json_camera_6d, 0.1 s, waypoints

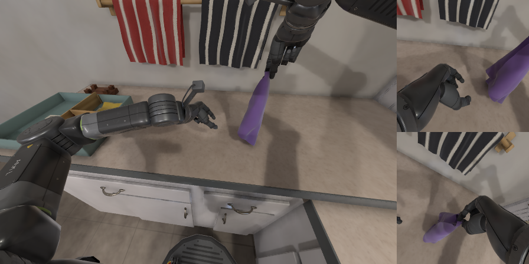R 213 -171 396, 1 72 69, 38 -64 67, 0, tips 8 48 120, 21 48 123, 7 45 63, -10 43 56, -22 42 51. L 58 -40 500, 72 48 51, 5 69 -72, 24, tips 15 -20 124, 15 -74 125, 7 -44 75, -10 -40 66, -21 -39 60. Base. Head 8 42. Camera 430, -1 -72 -69
{"right": {"position": [0.213, -0.171, 0.396], "rotation": [-0.926, -0.257, 0.278, 0.378, -0.644, 0.665], "gripper": 0.000, "thumb": [0.008, 0.048, 0.120], "index": [0.021, 0.048, 0.123], "middle": [0.007, 0.045, 0.063], "ring": [-0.010, 0.043, 0.056], "little": [-0.022, 0.042, 0.051]}, "left": {"position": [0.058, -0.040, 0.500], "rotation": [0.694, -0.542, -0.474, 0.048, 0.692, -0.720], "gripper": 0.024, "thumb": [0.015, -0.020, 0.124], "index": [0.015, -0.074, 0.125], "middle": [0.007, -0.044, 0.075], "ring": [-0.010, -0.040, 0.066], "little": [-0.021, -0.039, 0.060]}, "base": [0.000, 0.000, 0.000], "head": [0.139, 0.732]}

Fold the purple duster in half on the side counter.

{"right": {"position": [0.211, -0.172, 0.397], "rotation": [-0.932, -0.243, 0.267, 0.361, -0.649, 0.669], "gripper": 0.000, "thumb": [0.017, 0.058, 0.116], "index": [0.020, 0.036, 0.116], "middle": [0.007, 0.044, 0.063], "ring": [-0.010, 0.043, 0.056], "little": [-0.022, 0.042, 0.051]}, "left": {"position": [0.058, -0.040, 0.499], "rotation": [0.695, -0.533, -0.483, 0.032, 0.693, -0.720], "gripper": 0.024, "thumb": [0.015, -0.021, 0.124], "index": [0.015, -0.074, 0.125], "middle": [0.007, -0.044, 0.075], "ring": [-0.010, -0.040, 0.066], "little": [-0.021, -0.039, 0.060]}, "base": [0.000, -0.001, 0.000], "head": [0.146, 0.730]}
